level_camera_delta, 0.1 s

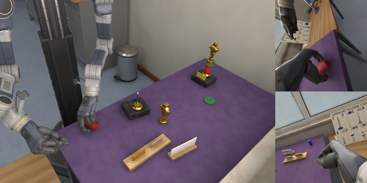R -227 633 456, 78 57 26, 31 0 -95, 0, tips 14 39 124, 17 52 126, 6 44 74, -10 41 66, -21 38 59. L -177 755 643, 25 96 -13, 44 0 90, 52, tips 15 -13 124, 24 -80 125, 6 -80 125, -10 -40 67, -21 -39 60. Base. Camera 774, 3 65 76, 100 -5 0

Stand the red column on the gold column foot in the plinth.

Rt501510497i501488496m500500498r500500498l500501498 L500500500500500500501t500500500i500500500m500501500r500500499l501500500 B500500500
